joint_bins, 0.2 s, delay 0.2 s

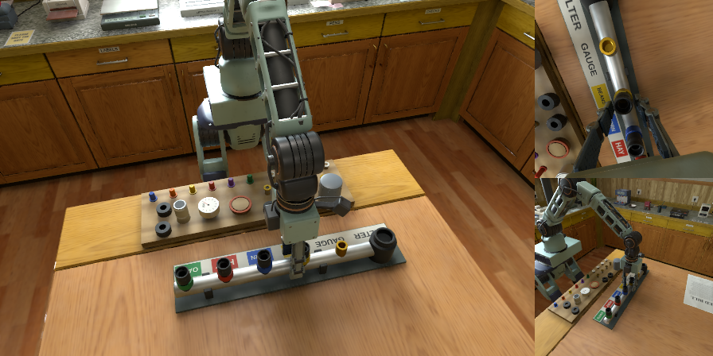R joints 3 41 3 86 -3 53 -89, 592 -8 52, 0 0 -100, 100 0 0, 46. Torso joints 354. Base. Camera 976 -139 694, -69 15 -71, 23 97 -2

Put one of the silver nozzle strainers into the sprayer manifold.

129 120 129 122 128 142 128 85 128 128 128 128
